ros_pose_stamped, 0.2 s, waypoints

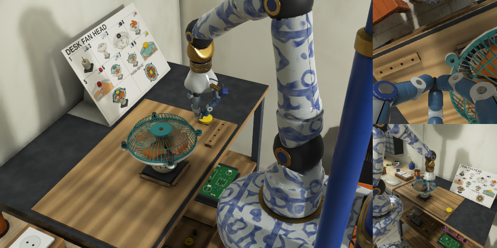R 377 -143 180, 0 0 -100, 80 60 0, 6, tips 0 -11 146, 9 6 145, -10 7 145. Base. Camera -107 801 960, 39 -69 -61, -88 -47 -4
pose: {position: {x: 0.3767, y: -0.1430, z: 0.1803}, orientation: {x: 0.445, y: 0.895, z: -0.001, w: 0.002}}
gripper: {position: 0.0058}
thumb: {thumb_x: 0.0000, thumb_y: -0.0105, thumb_z: 0.1458}
index: {index_x: 0.0086, index_y: 0.0058, index_z: 0.1454}
middle: {middle_x: -0.0096, middle_y: 0.0066, middle_z: 0.1455}
base: {forward: 0.0000, left: 0.0000, turn_left: 0.000}

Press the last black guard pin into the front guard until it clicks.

pose: {position: {x: 0.3742, y: -0.1186, z: 0.1796}, orientation: {x: 0.405, y: 0.914, z: 0.001, w: -0.004}}
gripper: {position: 0.0324}
thumb: {thumb_x: 0.0000, thumb_y: 0.0186, thumb_z: 0.1254}
index: {index_x: -0.0234, index_y: -0.0142, index_z: 0.1154}
middle: {middle_x: 0.0228, middle_y: -0.0145, middle_z: 0.1145}
